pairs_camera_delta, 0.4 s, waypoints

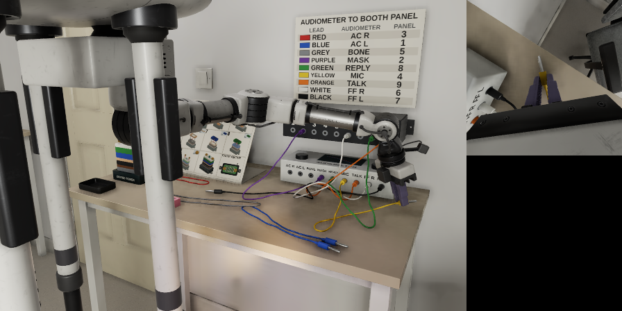R 474 125 1074, 33 89 31, 22 24 -94, 12. Base. Camera 438, -1 -97 -26

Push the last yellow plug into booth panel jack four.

position x=-8 y=-75 z=-48 rotation rx=-0.2 ry=-16.4 rz=-4.4 grip=-12
